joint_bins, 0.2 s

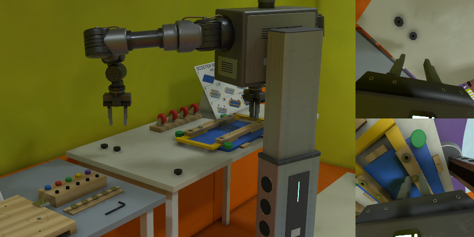R joints 83 29 -120 127 -66 -25 -91, 352 -212 84, 0 0 -100, -100 -8 0, 22. L joints 84 68 -103 111 -73 -8 -80, 410 461 141, 0 0 -100, -53 -85 0, 49. Torso joints 855. Base. Camera -1431 1272 727, 83 -49 -28, -51 -86 0

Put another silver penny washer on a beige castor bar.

123 127 128 125 130 126 125 35 128 128 128 128 128 128 128 115 128 128 128 128
